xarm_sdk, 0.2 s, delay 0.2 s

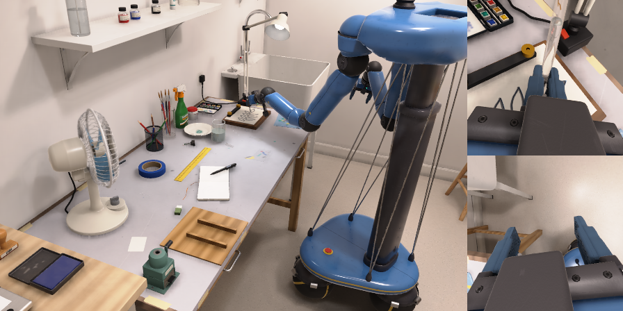R 364 -410 861, 36 -24 -90, -80 -57 -16, 80. L 753 62 837, 81 -26 -52, -31 -95 0, 10. Base. Camera -696 1563 1660, 63 -61 -48, -68 -73 2
right.set_servo_cartesian([364.4, -410.1, 860.8, -169.7, -23.7, -58.7])
right.set_gripper_position(722)
left.set_servo_cartesian([753.1, 62.0, 837.0, 179.9, -58.6, -17.7])
left.set_gripper_position(86)
base.move(0.0, 0.0, 0.0)

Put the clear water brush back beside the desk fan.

right.set_servo_cartesian([364.5, -410.1, 860.7, -169.7, -23.7, -58.7])
left.set_servo_cartesian([750.4, 73.5, 837.9, 179.9, -58.6, -1.2])
left.set_gripper_position(0)
base.move(0.1, 0.0, 0.0)
